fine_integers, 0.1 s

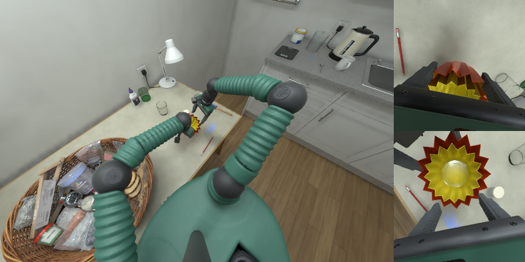R 418 -448 198, 26 15 -96, 95 -21 22, 82. L 430 -324 159, 32 -21 -92, 94 19 29, 95. Base. Camera 79 -56 845, 36 -40 -84, -75 -66 0
41818,-44783,19837,23604,19434,4522,8242,42992,-32416,15874,17780,20950,707,9510,0,0,0

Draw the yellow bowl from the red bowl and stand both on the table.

42248,-44444,17723,23750,19407,4744,8242,42996,-32440,15896,17770,20941,698,9042,1,9,-1
